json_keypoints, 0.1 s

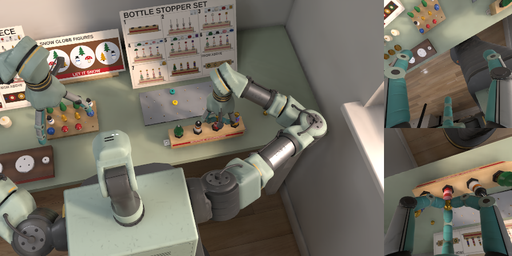R 390 -324 113, 0 0 -100, 72 69 0, 13, tips 0 -15 131, 13 7 132, -12 7 131. L 351 152 376, 0 0 -100, 0 -100 0, 142, tips 0 82 147, 71 -41 147, -71 -41 147. Base. Camera -248 -54 1315, 45 -13 -88, -22 -98 3
{"right": {"points": [389.9, -324.8, 233.1, 377.9, -335.9, 113.1, 401.5, -313.1, 113.1], "thumb": [0.0, -14.6, 131.5], "index": [13.0, 6.5, 131.6], "middle": [-12.2, 7.2, 131.4]}, "left": {"points": [351.3, 152.3, 495.5, 351.1, 71.4, 375.5, 351.1, 233.5, 375.6], "thumb": [0.0, 82.0, 146.6], "index": [71.1, -41.0, 146.5], "middle": [-71.1, -41.0, 146.5]}, "base": [0.0, 0.0, 0.000]}

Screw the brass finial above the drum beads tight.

{"right": {"points": [389.6, -325.1, 233.2, 379.4, -326.8, 113.2, 399.5, -322.5, 113.2], "thumb": [0.0, -12.1, 130.0], "index": [9.0, 5.0, 129.6], "middle": [-9.2, 4.2, 129.4]}, "left": {"points": [351.4, 152.2, 495.5, 351.2, 71.2, 375.5, 351.2, 233.3, 375.6]}, "base": [0.1, 0.0, 0.000]}
